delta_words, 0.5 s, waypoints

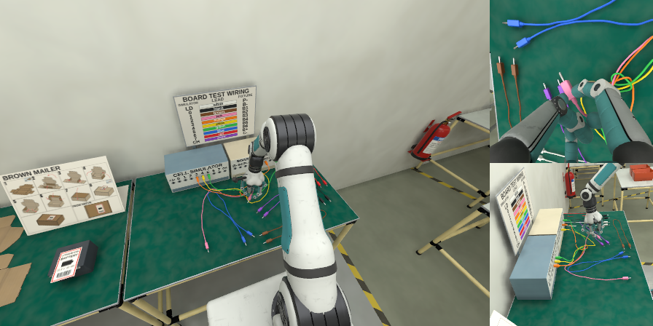R 30 776 595, -10 97 -23, 43 25 87, 39, tips 0 28 100, 11 -1 144, 16 22 109, -16 22 108, -12 -2 144. Base. Camera 1731, 0 68 73, 100 0 0

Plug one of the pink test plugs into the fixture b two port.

R left 4 away 31 tipaway 1 cw 56 open 1t500501500i488502493m500500500r500500500l512501493
